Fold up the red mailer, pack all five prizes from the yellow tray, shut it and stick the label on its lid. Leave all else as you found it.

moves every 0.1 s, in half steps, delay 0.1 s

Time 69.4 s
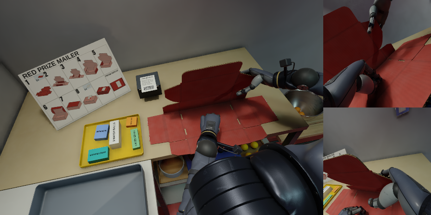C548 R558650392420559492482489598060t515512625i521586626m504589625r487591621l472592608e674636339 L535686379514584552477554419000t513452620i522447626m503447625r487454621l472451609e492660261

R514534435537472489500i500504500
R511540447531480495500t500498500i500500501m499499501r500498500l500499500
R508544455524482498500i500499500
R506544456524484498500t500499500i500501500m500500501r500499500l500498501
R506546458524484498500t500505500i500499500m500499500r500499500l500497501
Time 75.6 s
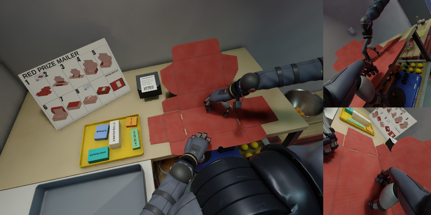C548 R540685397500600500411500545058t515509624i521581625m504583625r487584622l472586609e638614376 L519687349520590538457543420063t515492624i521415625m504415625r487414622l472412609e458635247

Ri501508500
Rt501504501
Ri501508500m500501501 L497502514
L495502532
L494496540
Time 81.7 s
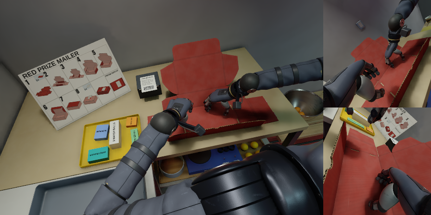C548 R540685397500600501411499545060t514509624i521585625m504582625r487584622l472586609e638614376 L505656369512595529464531412041t515481625i521425625m504425625r487424622l472422609e446625269

Ri500499501
hold
Ri500499500 L495504508t500499500r500501500l500501500
Rt502504500i500498500 L469512533494498497500i500501500m500501500
Rt502506500i500497500 L438520565488498495500i500499500r500501500l500502500
L423524580486498495500t500495500i500502500m500502500r500501500l500501500
Rt502505500 L421526581486496495500t500499500r500502500l500501500
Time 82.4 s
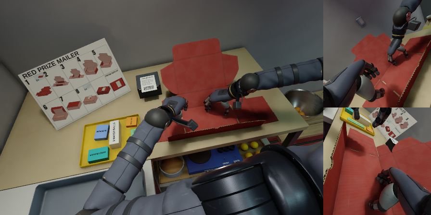C548 R540685397500600501411499545060t514509624i521585625m504582625r487584622l472586609e638614376 L496658378513596524466527410040t515480624i521425625m504426625r487425622l472424609e445623276

Rt502504500i500498500 L421526579486496495500t500496500l500501500
L423526580486496495500t500501500i500502500m500501500
Rt501503501i500499500 L425528580486496495500i500501500l500501500
L427534578488496495500
L446552568492498497500
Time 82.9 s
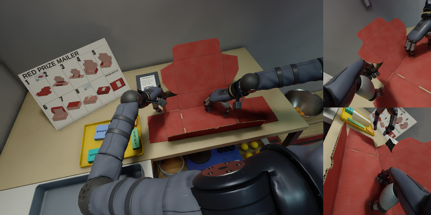C548 R540685397499600501411499545060t514509624i521585625m504582625r487584622l472586609e638614376 L476665399518598512470517406036t515479624i521428625m504427625r487427622l472425609e450624295

L471570558494498499500
L496574544
Rt502504500 L517566534
Ri500498500 L536544521
L547522512
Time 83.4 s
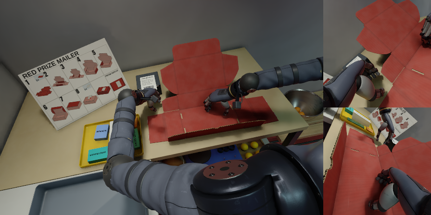C548 R540685397500600501411499545060t514509624i521585625m504581625r487584622l472586609e638614376 L473681410520598508471514405036t515479624i521428625m504427625r487427622l472425609e459630307

Ri500499500 L534510505
L512506503
Rt501503500
Rt501503501
hold
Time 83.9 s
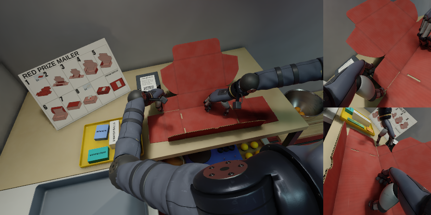C548 R540685397500600501411499545060t514509624i521585625m504582625r487584622l472586609e638614376 L479683411519598509471514405036t515479624i521428625m504427625r487427622l472425609e460631307

Rt501503501
L498494496500502500500t500497500i500501500m500501500r500501500l500501500
L500476478502506502500t500493499i500503500m500502500
L505464464504508504500t500499500i500501500m500501500r500504500l500504500
L516464459504508504500t500492498i500504499m500502499r500506500l500506500
L531470463506508505500t501486496i500508498m500504498
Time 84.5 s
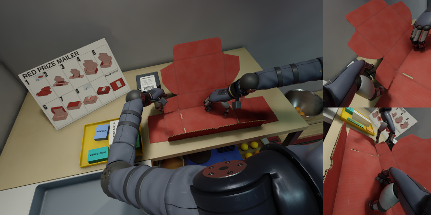C548 R540685397500600501411500545060t514509624i521585625m504581625r487584622l472586609e638614376 L480675403516598511466516407030t515475624i521430625m504429625r487431622l472429609e454629299

L546474476508504505500t502476492i500512497m500507498
L557482489510496503500
L572486504512488501500t501476490i500513496m500505499
L579490519514484499500t499476490
Rt502508500 L580496529514484499500t497474489i502517495m500505499r500503500l500503500
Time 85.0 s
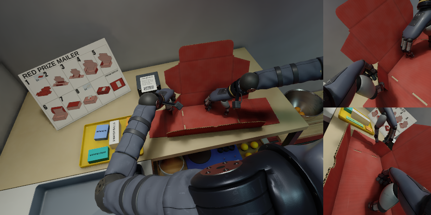C548 R541685398500600501411499546062t512505624i519583625m503580625r487584622l472586609e639614376 L494672401511597520473522406016t524466622i517432624m504437623r487434622l472431609e456633294

Rt503512500i502498500m501502500 L571502534514486501500
Rt504516500i502496501m501501500 L559504535516488501500
Rt505516500 L536496523510490503500t496488496i501510498m500503500
L514460501t497497500i501508498
L497446492502514504500t497499501i500507499m500501501
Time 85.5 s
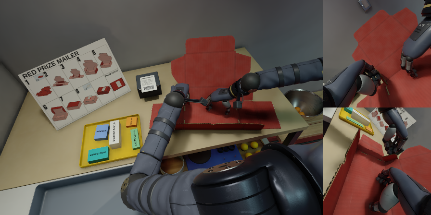C548 R541685398499600501411499546062t510506624i519585625m504581625r487584622l472586609e639614376 L507669406507595530483531406000t520449617i520441623m504442622r487436622l472434609e466642297

L482466498501542512500t496507504i501501500m500497502r500498500l500499500
L473488508499562516500t495520506i500492501m500490502r500495500l500495500
Rt505513500i502496500 L469496509498570518500t495525506i501488502m500488502r500493500l500493500
L471496508498570518500t498518503i500491501m500492501r500496500l500496500
Rt505512500 L474496504500570518500t499514501i500491501m500492501r500493500l500493500
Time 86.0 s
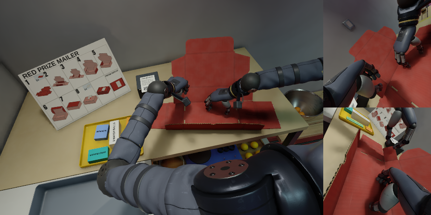C548 R541685397500600501411499546062t510506624i519585625m504581625r487584622l472586609e639614376 L501662405507596526433524429026t515473624i521431625m504431625r487430622l472428609e453624303

L476498500500570518500t500506500i500496500m500496500r500496500l500496500
Rt505511501 L476498496498570518500t500509500i500492500m500492500r500493500l500492500
Ri502497501m500501501 L474498494498570518500t500505500i500495500m500495500l500496500
L473500490500570518500t500508500i500492500m500492500r500492500l501493500
L477500490499556516500
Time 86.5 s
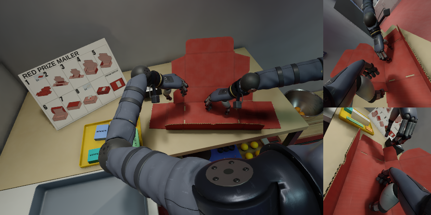C548 R541685398500600501411499546062t510506624i519584625m504581625r487584622l472586609e639614376 L495660402506597522401509488046t515484624i521422625m504422625r487422622l472420609e457618315

Rt505514500i501496500m500501500 L486502497497528508500r500496500l500496500
L494504503498508502500
Rt505515500m500499500
Rm500500501
hold
hold
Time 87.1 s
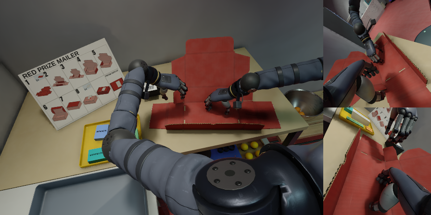C548 R541685397500600501411499546062t510506624i519584625m504581625r487584622l472586609e639614376 L494660401505598521400505500054t515487624i521419625m504418625r487418622l472416609e458616318

L496506504
hold
Rt505513500
L497504506500500500500
hold
Ri502497500 L498504504
R503532492t505513500
R503528492t505512500m500501500
R503528492496494500500 L499504492500492500500
R505528494498486500500t505510500 L502502480500486500500
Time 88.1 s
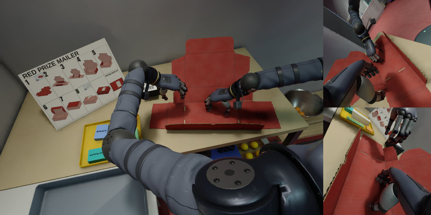C548 R541685397500600501410500544061t511507624i520584625m504581624r487584622l472586609e639614376 L494661401505598521400505498054t515487624i521419625m504418625r487418622l472416609e457617317

R507528495498482500500t504508501i501499501 L502502474500484500500
R507528495498482500500t503507501m500501501 L502502474500482500500
R506528497498482500500t502505501i501499501 L502504476500482498500
R508528497498480500500t501505500e498492504 L502504476500484498500
R508528497498480498500t500506500e498490504 L502504474498484500500
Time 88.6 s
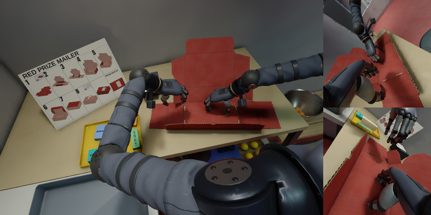C548 R541685397500600500404500529060t517509624i520585625m503582625r487584622l472586609e639609378 L494661393501598522402505482054t515487624i521419625m504418625r487418622l472416609e451619306

R508528497500482498500t498507500i501498500e496496502 L502502476498484500500
R508532497500488500500e496504500 L503502486500490500500
R508534497t496505500e498510498 L500502498500496500500
R508536499t496504500e498516496 L500504504
Rt496503500i500499500m501501500
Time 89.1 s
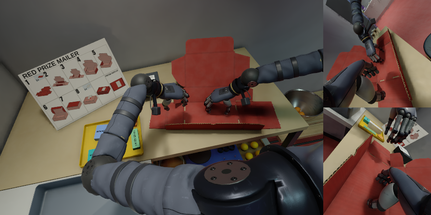C548 R542685397500600501402499521058t519510624i521584625m503582625r487584622l472586609e638607379 L495660389499598522404505474054t515487624i521419625m504418625r487418622l472416609e448618301

Rt496502500
hold
Ri501500500
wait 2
Rt496502501 L499502508
hold
L499504506
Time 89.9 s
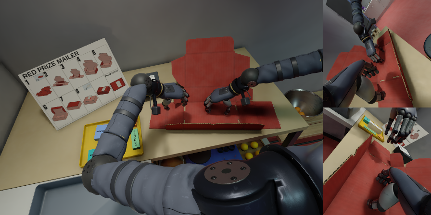C548 R541685397500600500402500521059t519510624i521584625m504582625r487584622l472586609e638607379 L495660389499598522404505474054t515487624i521419625m504418625r487418622l472416609e448618301

hold
hold
R508532499t496501500 L506528499486522499500t500497500i500501500r500503500l500503500
R508526499 L515552493474546498500t501490500i500505500m500502500r500506500l500506500
R508522499 L519566492472552498500t500495500m500505500r500505500l500504500
R508518499 L517574489476546500500i500505500r500504500l500503500
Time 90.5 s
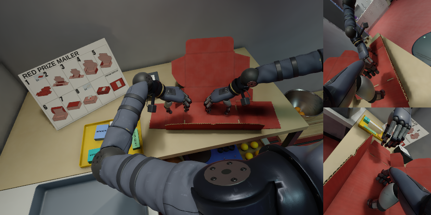C548 R542685397500600500402500521059t518510624i521585625m504583625r487584622l472586609e638607379 L498670386505600507400505500044t515481624i521422625m504420625r487423622l472421609e455621311

R508518499500498500500 L509580489486528501500t500499500i500501500m500501500
L503578490494510499500t501489498i500506499m500502499r500501500
L500550482498498500500t500501500i500501500m500502500e501512488
L500518472500494500500t500503500
L505502466500488500500
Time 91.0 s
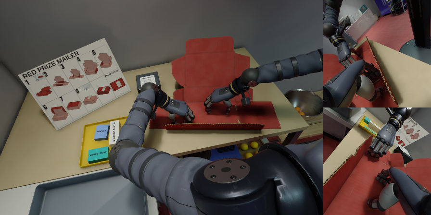C548 R542685397500600500402500521058t518511624i521585625m504583625r487584622l472586609e638607378 L499684381505600500401505510038t515479624i521426625m504424625r487424622l472422610e459625312

L511504465500482500500t500504501i500499500
Rt497500500 L513504465500480500500
L513504465498480500500i501498500
L515506463498480500500t501500500i502497500
L517498467498480500500
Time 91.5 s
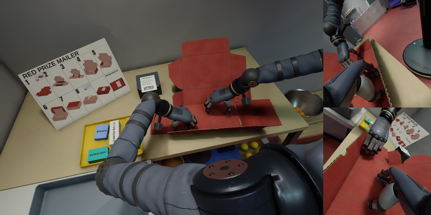C548 R542685396500600500402500520060t518509624i522584625m505583625r487584622l472586609e638607378 L503684372505600502400505492041t514482624i520426625m504425625r487424622l472422610e453626299

Rt497503500 L509466489
Rt497505500i499500500 L500434518t500502500i502495501m500498500r500498500l500498500
R506522505i499499500 L489432555506502499500i501498501
R506526505 L483450581514504499500t500504500i500497500m500496500r500496500l500497500
R506530505 L478460592518506502500i499499500
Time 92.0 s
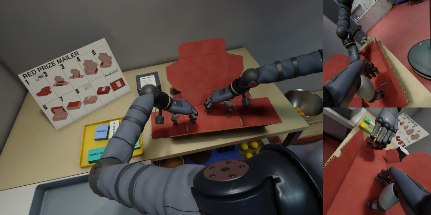C548 R542685396499600500402499520060t517508624i522584625m504582625r487584622l472586609e638607378 L502671380505600507401506489047t515484624i522422626m504422625r487422622l472420610e452622303

R506534505 L476460594518506504500t500504500i499497500m500496500r500496500l500497500e519478560
L478462592518506502500l500497500
Rt498505501i499501501 L478466586516506501500
L487480555510504501500
L494496522
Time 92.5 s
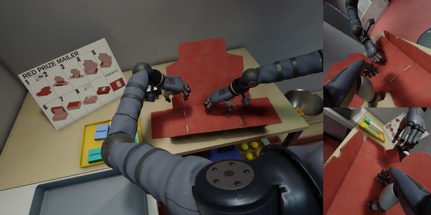C548 R541685396499600500402499520061t517507624i522583625m504582625r487584622l472586609e638607378 L497660401504598521400506495054t515488624i521419626m504419625r487418622l472416610e458617318

Rt498506500i499501500
Rt498509500i499499500m499500500
Rt498511500i499498500m500499500 L504504500500496498500t500501500i500499500m500499500r500499500l500499500
L522504474501480488500
Rt498510500i499499500 L543504442502462476500t500502500i500498500m500498500r500498500l501499500
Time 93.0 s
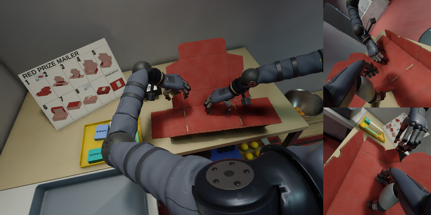C548 R541685396499600500402499520061t518507624i522583625m504582625r487584622l472586609e638607378 L499660399506597522401509488055t515488624i521418626m504418625r487418622l472415610e456619313

L551504424505452470500
Rt498509500 L551502424505450468500t500502500i500498500m500498500r500498500l500498500e460516380
L551502426505450466500l500499500e466504387
Ri499500500 L549504426505452466500t500502500i500498500m500498500r500498500l500498500
L544504430503456470500m500499500
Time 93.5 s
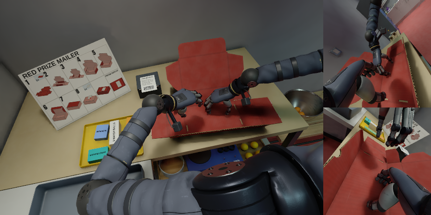C548 R541685396500600500402500520061t517507624i522583625m504582625r487584622l472586609e638607379 L514660377521592534424537447060t515490624i521416626m504416625r487415622l472413610e446623281

Rt498508500m500500501 L540504435502460472500
L537516445504464474500m500499500r500499500
L534540455504468476500
L520552482504476482500
Rt498507500 L502550518505488490500
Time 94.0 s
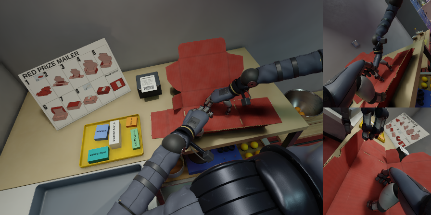C548 R541685396500600500402499520061t517507624i521583625m504582625r487584622l472586609e638607378 L523666363529584546454554430062t515491624i521415626m504414625r487414622l473412610e454635259

L494530544507498495500
Rt498506500 L493504554507500495500
Ri500501500 L493492556505500494500
L493492556502500496500
Rt498506500m500501500 L493502558502500500500
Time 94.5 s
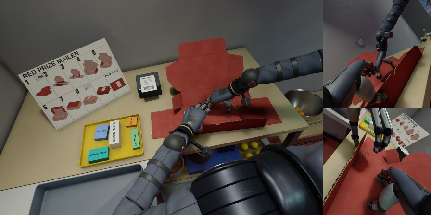C548 R541685396499600500402499520061t518507624i521583625m504582625r487584622l472586609e638607378 L522667375532580551458560432064t516493624i521415626m504414625r487414622l473412610e454637268

L495512560
Rt497505501 L495518554
L496522544t497496500
L497522530t497495500
Rt498506500 Lt496494500
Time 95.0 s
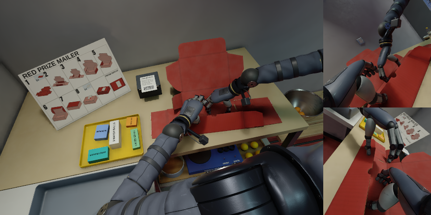C548 R541685396500600500402500520061t518507624i521583625m504582624r487584622l472586609e638607379 L521670386532580551457560432066t518496624i521415626m504414625r487414622l473412610e455636278

Rt498509500i500499501m500499501 Lt495493500
Rt498511500i500498501 L499512510t494492500
Rt498510500
R508536503t498509500 Lt493491500
Ri500499500 Lt493490500
hold
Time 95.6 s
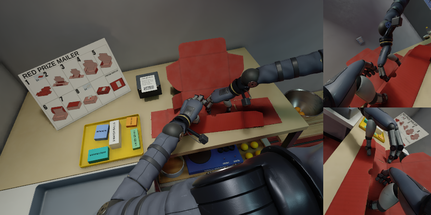C548 R542685396499600501402499520061t517508624i521583625m504583625r487584622l472586609e638608378 L521670386531580551457560432065t518495624i521415626m504414625r487414622l473412610e455636279

Rt498508500m500499500 Lt493490499
Lt493490499
Rt498507500
Ri500499500m500499500
Lt493490500
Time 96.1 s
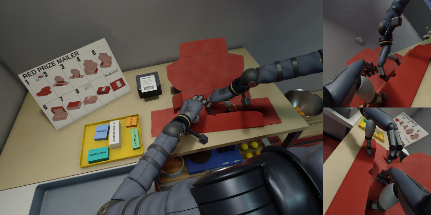C548 R542685397500600501402499521061t518508624i521584625m504583625r487584622l472586609e638607378 L521670386531580550458560432063t516493624i521415626m504414625r487414622l473412610e455637279

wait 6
Lt494491499
hold
hold
hold
hold
L501500494
L503486464t495492499
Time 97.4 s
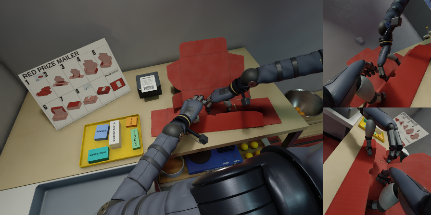C548 R542685397500600501402500521061t518508624i520584625m504583625r487584622l472586609e638607378 L521670385531580551458560432058t512488624i521415626m504414625r487414622l473412610e455637278

L505478438t497496500
Rt497506500 L506480426498500500500t501500500
L503488442t502503501
L502498476t504506501
Ri501500500 L500504498t504507500
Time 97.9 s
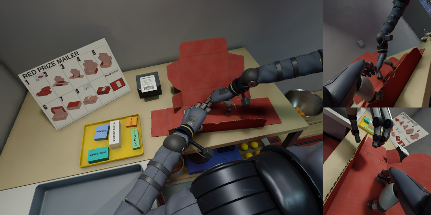C548 R542685397500600501402499521061t518508624i520584625m504583625r487584622l472586609e638607378 L522665370531580551457560432057t511487624i521415626m504414625r487414622l473412610e455636263

hold
Rm500500501 Lt502503500
hold
Rt497505501
hold
hold
